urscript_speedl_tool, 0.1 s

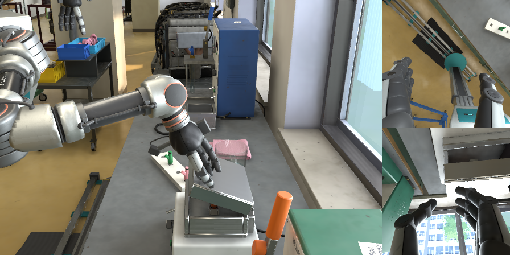R 42 455 839, 48 88 0, 1 0 100, 36, tips 0 -28 145, 23 26 147, 0 26 146, -23 26 147. L -468 220 1629, 0 100 0, 65 0 -76, 126, tips 0 76 145, 23 -74 147, 0 -74 147, -23 -74 147. Base. Camera 735, 0 37 93, 100 0 0

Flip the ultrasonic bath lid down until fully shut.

speedl(in_tool([0.086, -0.004, 0.053, 0.00, 0.00, 0.00]), a=5) # right
rq_move(182) # right
set_thumb([0.000, 0.000, 0.000]) # right
set_index([0.000, 0.000, 0.000]) # right
set_middle([0.000, 0.000, 0.000]) # right
set_ring([0.000, 0.000, 0.000]) # right
speedl(in_tool([0.000, 0.000, 0.000, 0.00, 0.00, 0.00]), a=5) # left
rq_move(0) # left
set_thumb([0.000, 0.000, 0.000]) # left
set_index([0.000, 0.000, 0.000]) # left
set_middle([0.000, 0.000, 0.000]) # left
set_ring([0.000, 0.000, 0.000]) # left
set_base([0.000, 0.000, 0.00])
